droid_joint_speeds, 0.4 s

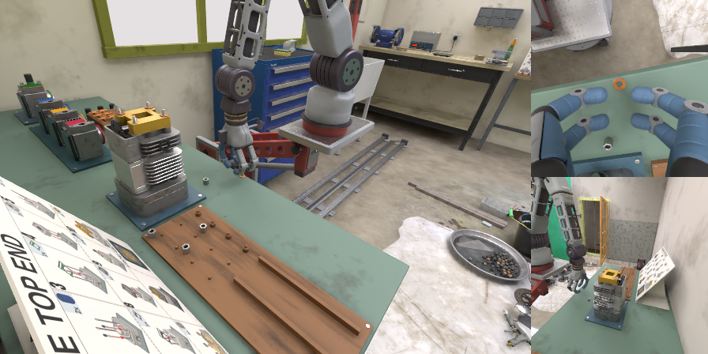R joints 102 30 137 0 16 -92, 214 -353 31, 1 4 -100, 99 -16 0, 26, tips 19 -21 131, 18 21 130, -18 21 131, -18 -21 131. Torso joints 395. Camera 717 -840 445, -53 66 -53, 75 66 7

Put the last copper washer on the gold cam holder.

[0.00, 0.05, 0.00, 0.00, -0.05, 0.00, 0.80, 0.000, 0.000, 0.000, 0.000, 0.000, 0.000, 0.000, 0.000, 0.000, 0.000, 0.000, 0.000, 0.000]
